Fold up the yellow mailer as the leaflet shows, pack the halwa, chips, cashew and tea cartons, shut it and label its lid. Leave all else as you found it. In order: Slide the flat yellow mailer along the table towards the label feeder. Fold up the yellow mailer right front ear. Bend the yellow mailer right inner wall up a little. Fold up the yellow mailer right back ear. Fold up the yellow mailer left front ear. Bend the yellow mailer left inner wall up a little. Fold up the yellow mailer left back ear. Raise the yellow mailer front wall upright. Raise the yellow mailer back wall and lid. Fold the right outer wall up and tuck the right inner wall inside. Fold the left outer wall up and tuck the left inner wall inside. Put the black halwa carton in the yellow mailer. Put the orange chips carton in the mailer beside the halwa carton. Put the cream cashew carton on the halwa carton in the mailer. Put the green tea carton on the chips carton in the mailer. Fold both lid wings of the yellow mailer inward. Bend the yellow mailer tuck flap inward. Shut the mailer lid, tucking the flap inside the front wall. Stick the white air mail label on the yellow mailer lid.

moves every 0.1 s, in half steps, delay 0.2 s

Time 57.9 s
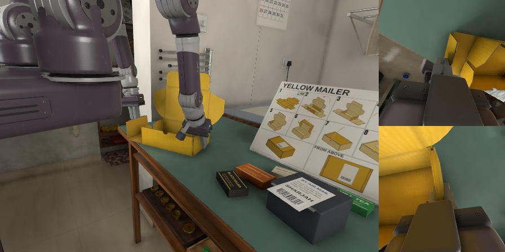C517 R517580441522587544589500454014e494464399 L445571476514599493588485455008e423450459

L561470469493500485500
L567486467492502484514
L569504466490502484500
L563518468493500485514
L543530477498500494500
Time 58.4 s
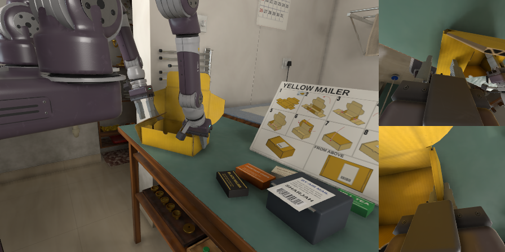C517 R517580441522587544589500454014e494464399 L463563467527595486584469456048e426446451

L521536489502500506500
L511538494507500515500
L505534496510500518490
L501524497514498516500
L498516501517498513500
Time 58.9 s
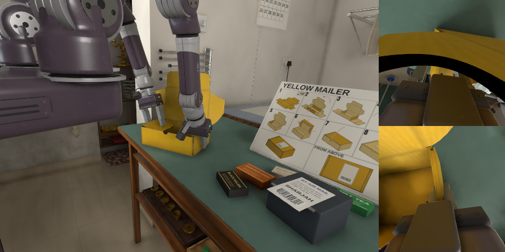C517 R517580441522587544589500454014e494464399 L469571464523597488586474456061e432452450

L496512501516500511500
L494514502517500513500
L495514504520500514487
L498516501517500501500
L494522502518498484484
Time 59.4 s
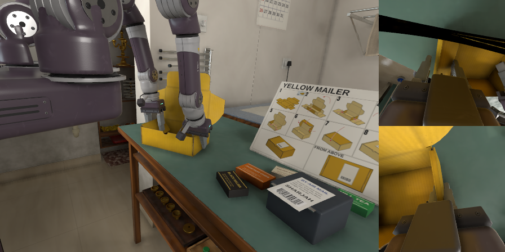C517 R517580441522587544589500454014e494464399 L468575465511599503588492454040e441452448

L491522503523498480500
L491518503528498489500
L487516504531496498500
L485514505532496502500
L486508503530496501494
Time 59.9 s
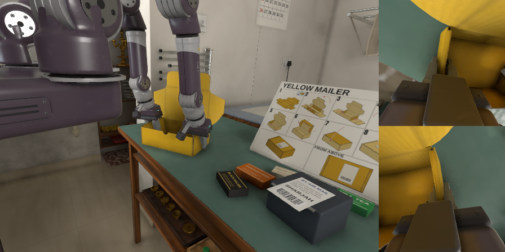C517 R517580441522587544589500454014e494464399 L468580465522594527588493453024e448456445

L492496501526496495500
L494492500520498496481
L496500499512500498500
L498504501
L497506499
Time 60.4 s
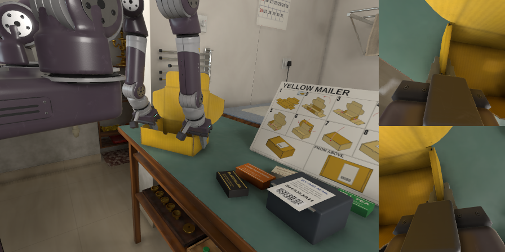C517 R517580441522587545590501456014e494464399 L467579466523587544589499454014e451459440

L497508499
hold
hold
Le473514482
hold
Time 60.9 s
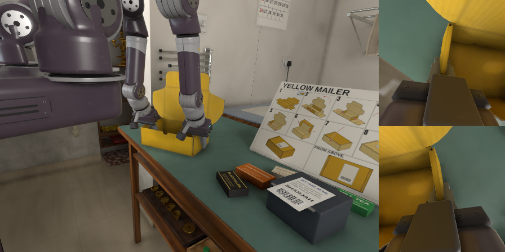C517 R517581441521587544590501456014e494464399 L466579466523586545589500455013e452460439

L497512499502502499507
L497518499
L496526499502502499507
L496530499
L496532501504504499507
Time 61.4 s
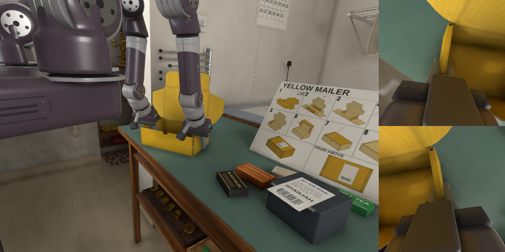C517 R517581441521587544590501456014e494464399 L466580466523586545589500455014e452460439

hold
hold
hold
hold
hold
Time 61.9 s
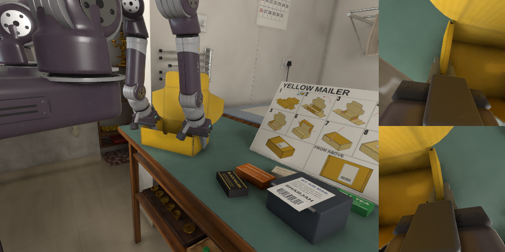C517 R517580441522587545590501456014e494464399 L466581466522587544590500455014e452461440

R502504499500502500500 L499510503504502499500
R501494496498502501500 L503496501502504499500
R508492480498508501500 L515492493502508499500
R516494459500512500500 L528494482502514499500
R520496440500518500500 L537496471502518499500
